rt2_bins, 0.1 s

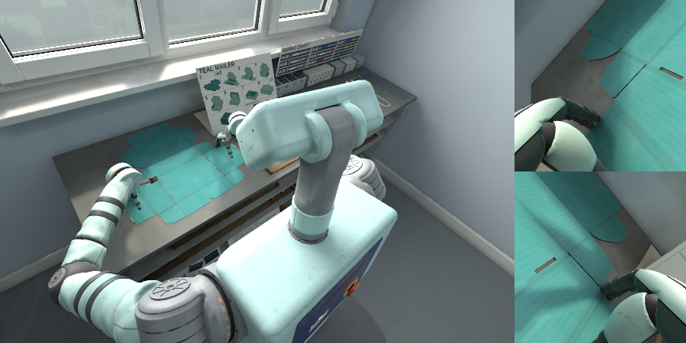R 640 -236 740, -17 -2 -99, 98 7 -17, 81, tips 13 -10 103, 18 89 104, 3 90 105. L 603 178 742, -17 -1 -99, -98 -8 17, 81, tips 13 10 103, 18 -89 104, 3 -90 105. Base. Camera -5 242 1537, 44 -50 -75, -62 -77 14

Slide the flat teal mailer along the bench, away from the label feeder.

0 119 131 128 128 128 127 0 128 128 128 128 128 128 128 127 128 120 131 128 128 128 127 0 128 128 128 128 128 128 128 128 128 128 128 128
